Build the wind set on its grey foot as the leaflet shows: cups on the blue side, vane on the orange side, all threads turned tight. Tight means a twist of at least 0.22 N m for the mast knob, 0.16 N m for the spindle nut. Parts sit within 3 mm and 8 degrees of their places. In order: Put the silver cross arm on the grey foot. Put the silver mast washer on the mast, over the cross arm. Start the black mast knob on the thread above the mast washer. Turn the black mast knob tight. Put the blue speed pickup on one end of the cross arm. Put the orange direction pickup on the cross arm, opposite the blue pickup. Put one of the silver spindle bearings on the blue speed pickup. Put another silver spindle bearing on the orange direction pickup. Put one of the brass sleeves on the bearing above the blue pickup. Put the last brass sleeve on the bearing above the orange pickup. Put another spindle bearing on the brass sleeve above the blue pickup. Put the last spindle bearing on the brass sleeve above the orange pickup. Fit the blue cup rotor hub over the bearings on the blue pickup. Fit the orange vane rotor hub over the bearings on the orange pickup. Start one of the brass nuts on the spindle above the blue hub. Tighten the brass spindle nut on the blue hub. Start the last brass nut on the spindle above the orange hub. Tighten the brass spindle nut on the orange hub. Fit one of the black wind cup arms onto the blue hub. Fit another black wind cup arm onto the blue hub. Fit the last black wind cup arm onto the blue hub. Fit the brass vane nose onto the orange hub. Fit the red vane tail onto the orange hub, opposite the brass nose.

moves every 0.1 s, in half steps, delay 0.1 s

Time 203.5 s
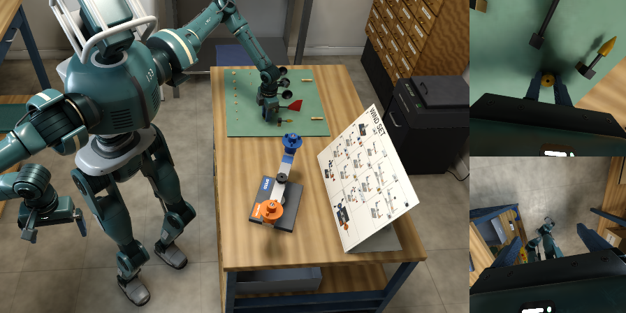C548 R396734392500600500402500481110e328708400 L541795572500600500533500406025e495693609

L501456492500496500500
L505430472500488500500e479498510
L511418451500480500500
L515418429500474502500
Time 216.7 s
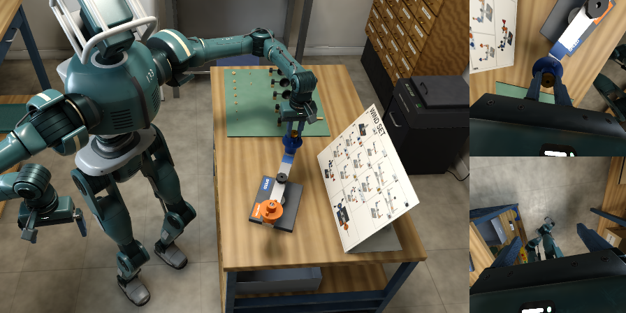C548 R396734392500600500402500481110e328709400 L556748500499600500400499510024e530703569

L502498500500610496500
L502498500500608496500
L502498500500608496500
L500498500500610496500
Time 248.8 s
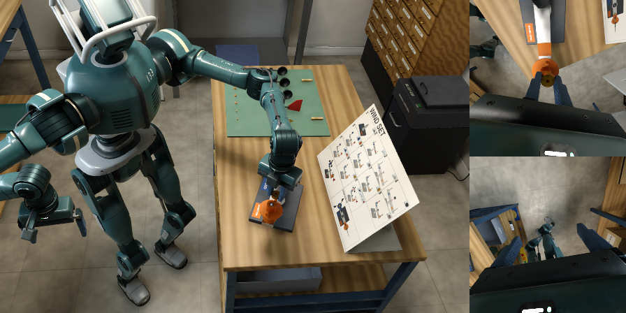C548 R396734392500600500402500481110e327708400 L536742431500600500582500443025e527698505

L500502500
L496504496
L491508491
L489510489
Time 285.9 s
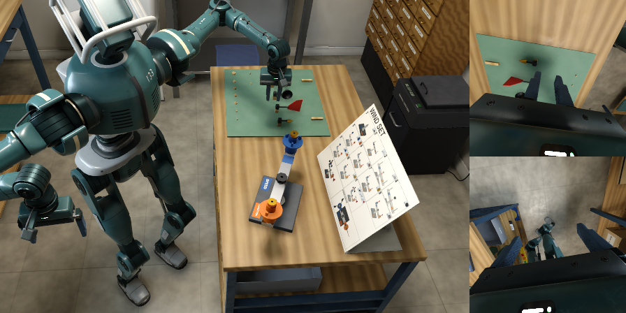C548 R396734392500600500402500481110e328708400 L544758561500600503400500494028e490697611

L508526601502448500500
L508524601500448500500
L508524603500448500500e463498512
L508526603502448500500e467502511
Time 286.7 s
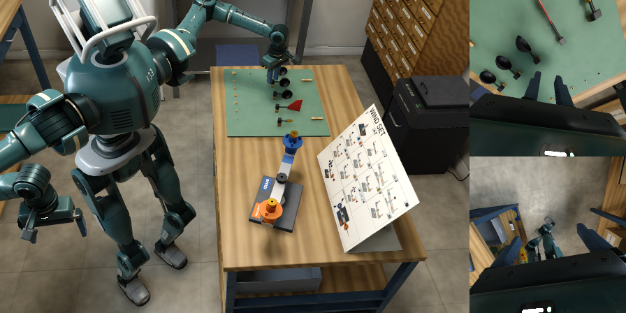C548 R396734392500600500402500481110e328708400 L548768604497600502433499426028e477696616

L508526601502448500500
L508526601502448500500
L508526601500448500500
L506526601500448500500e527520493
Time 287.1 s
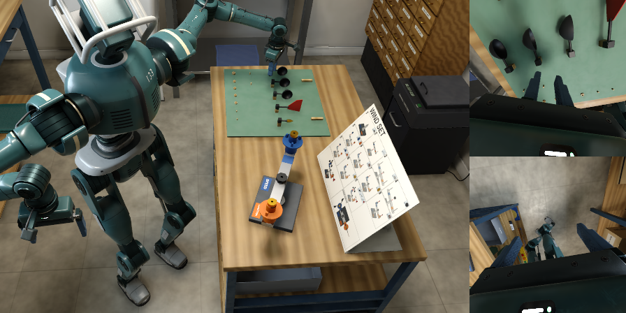C548 R396734392500600500402500481110e328708400 L549774625495600501465500406028e480698615

L508524599500448500500
L507524593500452502500
L505518573502462500500
L505512547502474500500
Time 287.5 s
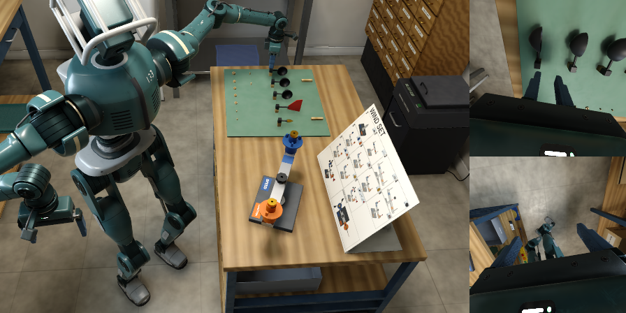C548 R396734392500600500402500481110e328709400 L550778644494600500498499400028e489702612

L504506522
hold
L500500502
hold
Re498490504 L500502500e504492496
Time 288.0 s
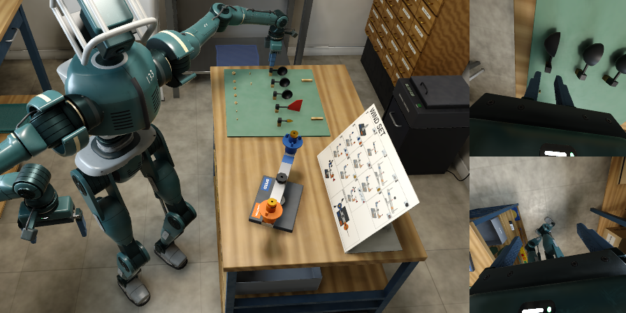C548 R396734392500600500402500481110e328709400 L551779647494600500504500400028e492703610

L504514498e515498493
L506528499e519508490
L506542499e521516486
L504544498e523520486
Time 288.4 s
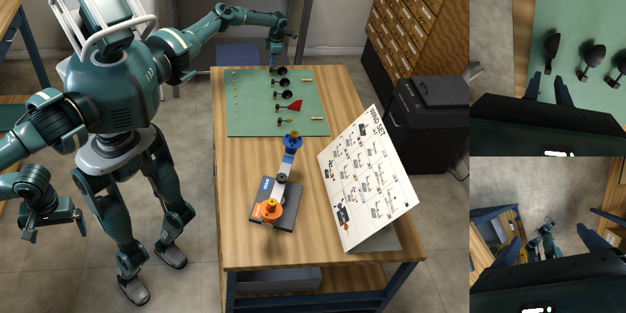C548 R396734392500600500402500481110e328708400 L551783647494600500504500400028e495705608

L504536498e517520488
L502524500
L502512500
hold
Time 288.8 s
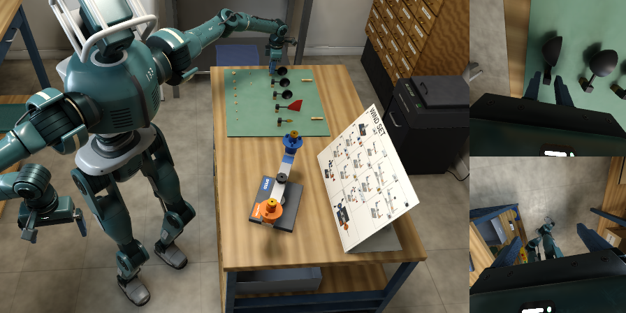C548 R396734392500600500402500481110e327708401 L552790647495600500503500400028e498708606

hold
hold
L498500502500500500472
hold
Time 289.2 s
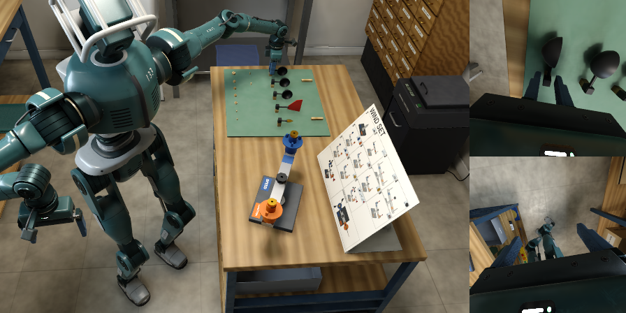C548 R396734392500600500402500481110e327708401 L552790647495600500503500400024e498708606

L500500500
hold
hold
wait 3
L500480500
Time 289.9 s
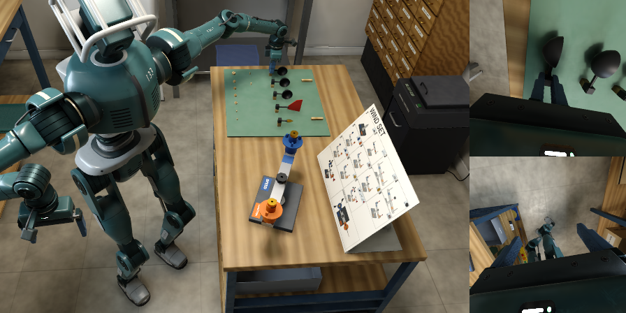C548 R396734392500600500402500481110e327708401 L552790647494600500503500400013e498708606

L500460496
L500446484500498500500
L503438470
L505436452500496498500
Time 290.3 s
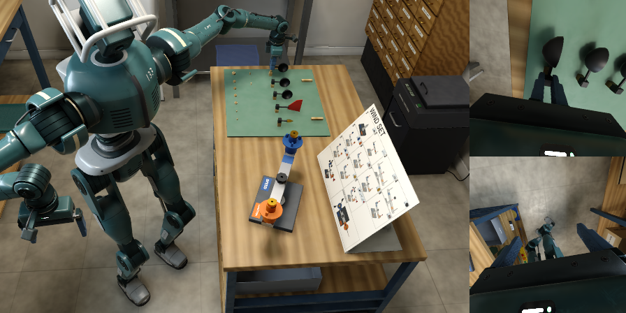C548 R396734392500600500402500481110e327708401 L552782645494600500504500400013e492702610

L507438428498494498500
L509446408498492498500
L510458397500490500500
L511470393500490500500
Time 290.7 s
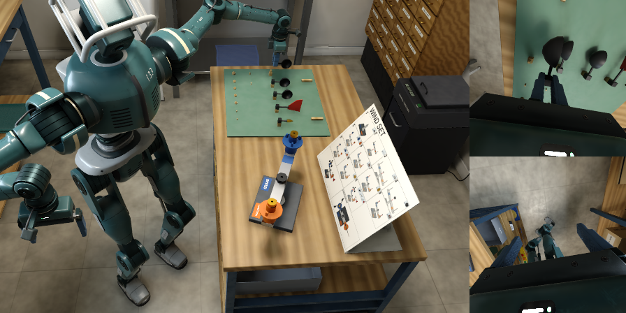C548 R396734392500600500402500481110e328708400 L554769629496600500509500400013e484696614

L511474393498490500500e496496502
L509474390498490500500e498500500
L511472391498490498500e508500497
L511472391498492500500e517502494
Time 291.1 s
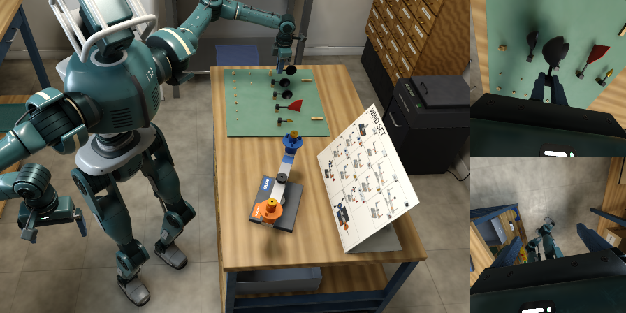C548 R396734392500600500402500481110e327708401 L556764607496600500516501401013e484695614

L511474393498492500500
L509474392498490500500
L509474392500490500500
L509472390500490498500
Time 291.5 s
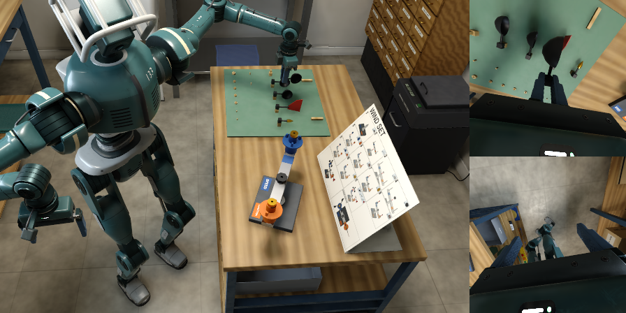C548 R396734392500600500402500481110e327708401 L558758584497600500523500403013e491695611

L511472393498490498500
L511474393498490500500
L509474392498492500500
L509472390500492500500
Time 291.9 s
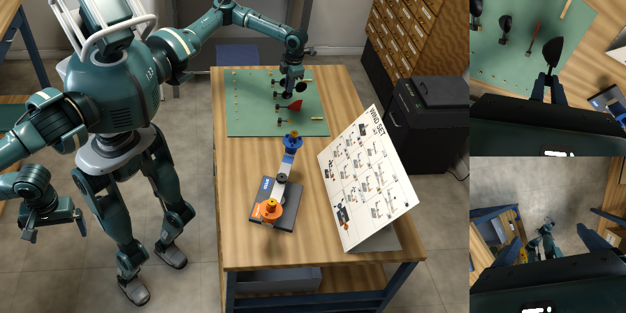C548 R396734392500600500402500481110e327708401 L560752562498600500529500404013e501696605

L509472392500490498500
L511474393500490498500
L511474393498490500500
L511472391498490500500
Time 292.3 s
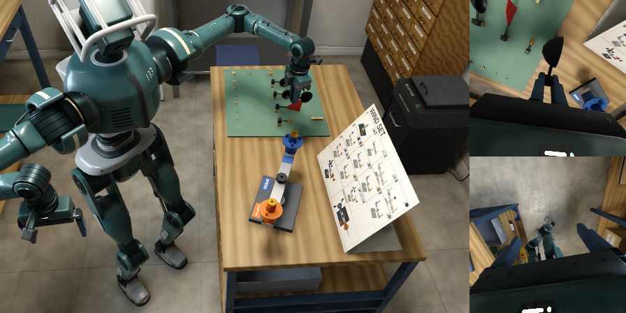C548 R396734392500600500402500481110e327708401 L562747539499600500536500407013e515698594

L509472392500492500500
L509476392500492498500
Re500498500 L509484392500492498500e550496419
L507496406500494498500
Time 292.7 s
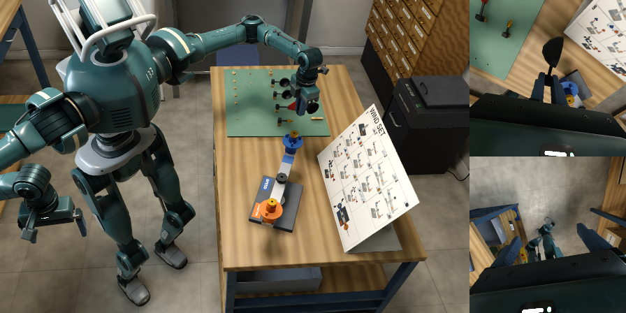C548 R396734392500600500402500481110e327708401 L564741516500600500542500409013e526699577

L507512434
L504522464
L501516486
hold
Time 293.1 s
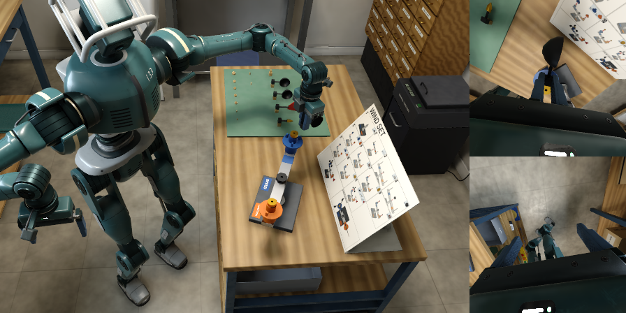C548 R396734392500600500402500481110e327707401 L565744504500600500543500410013e530699570

hold
hold
L498506496500508500500
L495512491500516500500
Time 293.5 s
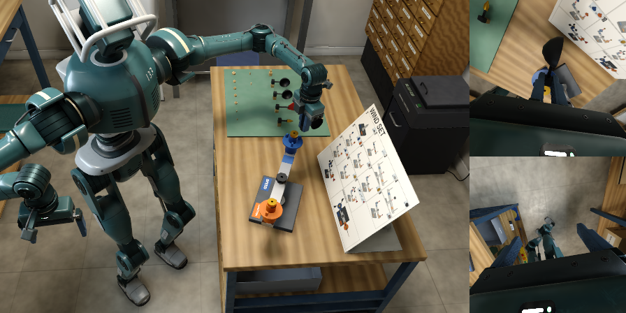C548 R396734392500600500402500481110e327708401 L565744504500600500542500409013e530699570

L493516489500520500500
L493516491500518500500
L494514495500512500500
L498514498
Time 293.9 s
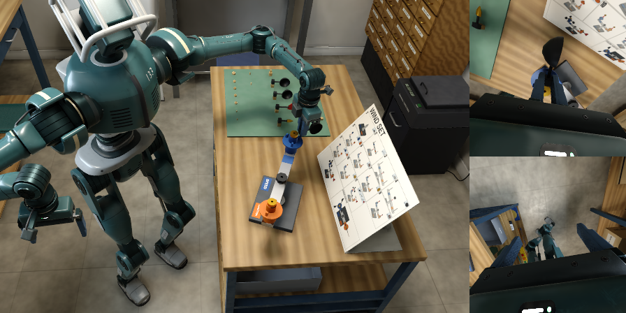C548 R396734392500600500402500481110e327708401 L563748502500600500530500405013e530700569

L500514500
L502514500
L502514500
L500512500
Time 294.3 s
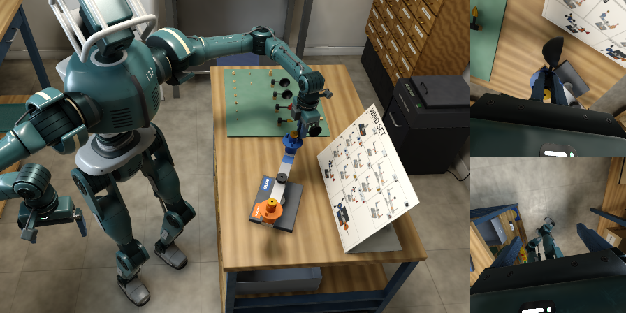C548 R396734392500600500402500481110e327708401 L563751502500600500530500405013e530701569

L500508500
hold
hold
hold
L500504500
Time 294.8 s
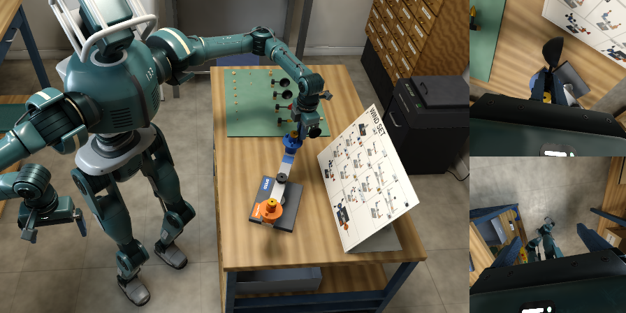C548 R396734392500600500402500481110e327708401 L563752502500600500530500405013e530701569

L500508500
L500510500
L498508500
hold
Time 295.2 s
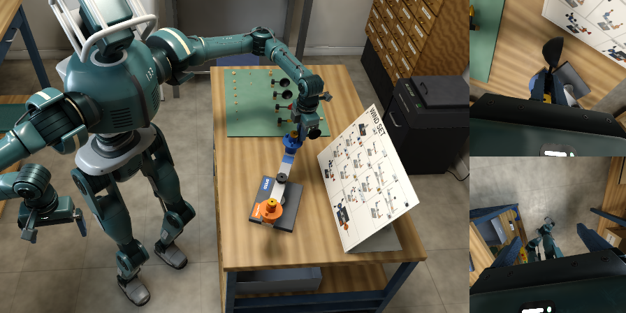C548 R396734392500600500402500481110e327708401 L563753502500600500530500405013e530702569

L500502500500500500512
hold
hold
hold
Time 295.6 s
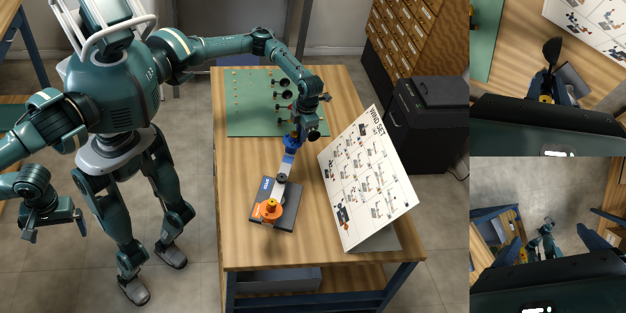C548 R396734392500600500402500481110e327708401 L563754502500600500530500405025e530702569

hold
hold
hold
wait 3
L500478500
